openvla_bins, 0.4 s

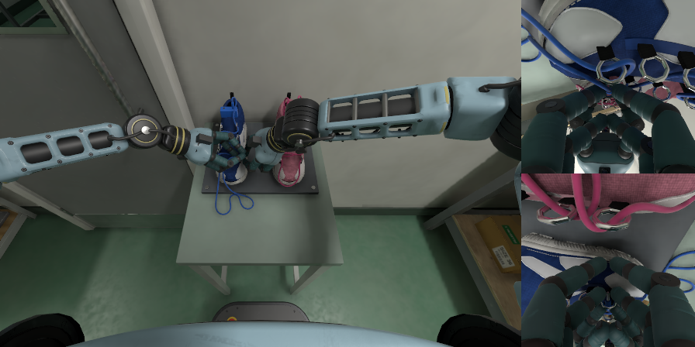R -22 -41 593, -44 23 87, 2 97 -25, 2, tips 19 -9 131, 19 9 131, -19 10 131, -19 -10 131. L -61 -47 566, 79 16 60, -3 -96 28, 3, tips 19 10 131, 19 -9 131, -19 -7 130, -19 5 131. Base. Head 0 55. Camera 1369, 0 -56 -83

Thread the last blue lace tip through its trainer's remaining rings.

128 128 128 128 128 128 0 128 131 127 128 124 127 128 124 127 128 132 127 128 128 128 128 128 128 0 128 128 128 128 128 128 128 128 128 128 128 128 128 128 128 128 128
